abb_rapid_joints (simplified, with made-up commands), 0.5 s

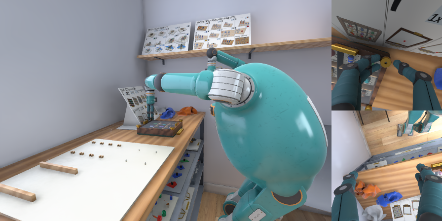R joints 143 116 -84 129 124 -110 -42, 291 -358 245, 0 0 -100, 0 100 0, 126, tips 0 -75 146, 12 74 147, -12 74 147. L joints 119 13 -80 34 -83 89 -17, 610 -63 63, 0 -1 -100, 45 -89 1, 28, tips 0 23 145, 12 -22 146, -12 -22 147. Torso joints 415. Base. Camera -43 822 299, 51 -84 -17, -86 -52 -3
T_ROB_R: MoveAbsJ [142.6,116.4,-83.6,129.2,124.3,-109.9,-42.1], v10, fine, tool0;
T_ROB_R: g_MoveTo 126.1;
T_ROB_R: Set_thumb [0.0,-74.9,145.6];
T_ROB_R: Set_index [11.5,73.6,146.7];
T_ROB_R: Set_middle [-11.5,73.6,146.7];
T_ROB_L: MoveAbsJ [118.8,12.7,-79.5,34.3,-82.8,89.5,-16.7], v10, fine, tool0;
T_ROB_L: g_MoveTo 28.3;
T_ROB_L: Set_thumb [0.0,23.4,145.2];
T_ROB_L: Set_index [11.5,-22.0,146.2];
T_ROB_L: Set_middle [-11.5,-22.0,146.6];
Set_torso [415.0];
Set_base [0.0,0.0,0.0];

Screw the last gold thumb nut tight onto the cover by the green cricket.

T_ROB_R: MoveAbsJ [142.6,116.3,-83.6,129.2,124.3,-109.9,-42.0], v10, fine, tool0;
T_ROB_L: MoveAbsJ [119.1,12.8,-80.7,33.8,-81.5,89.2,43.6], v10, fine, tool0;
T_ROB_L: g_MoveTo 28.5;
T_ROB_L: Set_thumb [0.0,23.5,145.2];
T_ROB_L: Set_index [11.5,-21.7,146.1];
T_ROB_L: Set_middle [-11.5,-21.5,146.5];
Set_base [-0.1,0.0,0.0];
